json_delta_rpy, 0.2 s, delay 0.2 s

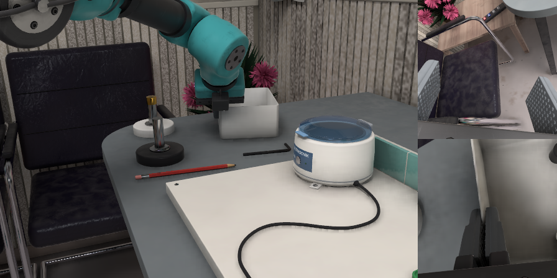R 910 36 55, 41 49 -77, 77 -64 0, 3. L 525 319 153, 89 -9 -45, -39 -68 -63, 94. Camera 305 -649 309, 60 72 -33, 76 -65 -4

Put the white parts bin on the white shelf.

{"right": {"position": {"x": -1.9, "y": -0.4, "z": 12.9}, "grip": 0.01}}
